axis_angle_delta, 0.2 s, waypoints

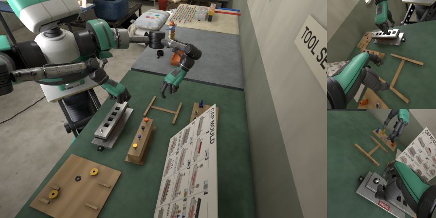R 311 151 90, 0 1 -100, 74 67 1, 16, tips 17 25 107, 17 69 108, 6 43 71, -10 41 63, -22 40 57. L 436 367 135, -1 0 -100, 0 100 0, 63, tips 15 -8 125, 23 -85 126, 6 -86 126, -10 -40 66, -21 -39 59. Base. Camera 968 -104 702, -56 46 -70, 60 80 4

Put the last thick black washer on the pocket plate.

right position: 2.6 -3.2 1.0; rotation: -0.35 0.02 -0.94 0.9; gripper: 1.6; thumb: -0.1 -0.1 0.0; index: 0.0 -0.1 0.0; middle: 0.0 0.0 0.1; ring: 0.0 0.0 0.1; little: 0.0 0.0 0.0
left position: -0.1 0.0 0.0; rotation: -0.29 -0.69 -0.66 0.4; gripper: 6.3; thumb: 0.0 0.0 0.0; index: 0.1 -0.1 0.0; middle: 0.0 0.0 0.0; ring: 0.0 0.0 -0.1; little: -0.1 0.0 0.0
base: 0.0 0.0 0.0
